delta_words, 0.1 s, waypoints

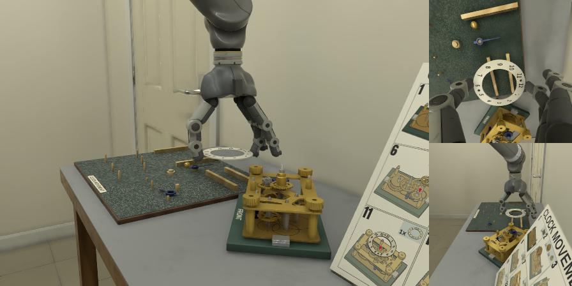R 31 186 753, 2 100 0, 96 -2 30, 105, tips 0 -67 176, 30 95 176, 0 61 178, -30 98 175. Base. Camera 267, 0 22 97, 100 -1 0

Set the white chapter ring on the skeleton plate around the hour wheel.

R right 29 up 24 near 68 cw 9 close 15t500506501i500501500m500490500r500499500 B500500499
